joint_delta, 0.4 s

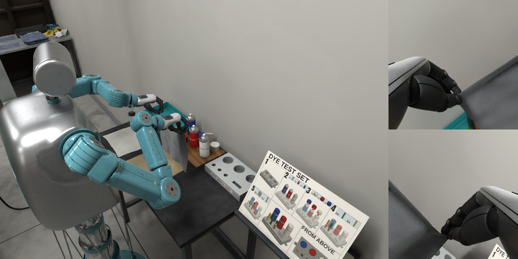R joints 40 19 -50 132 -8 -102 51, 462 -88 300, 42 -1 -91, 91 -1 42, 0, tips 9 46 123, 21 44 123, 4 58 124. L joints 72 39 -81 134 13 -94 84, 467 114 301, 42 -1 -91, -91 1 -42, 0, tips 16 -51 123, 21 -65 125, 4 -64 124. Torso joints 439. Base. Camera -84 -980 1038, 47 67 -57, 80 -59 -4

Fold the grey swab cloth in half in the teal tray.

R520428461448458482505500t510529484i497482490m501493496 L487596519526511566481500t500496499i499504499m500500500
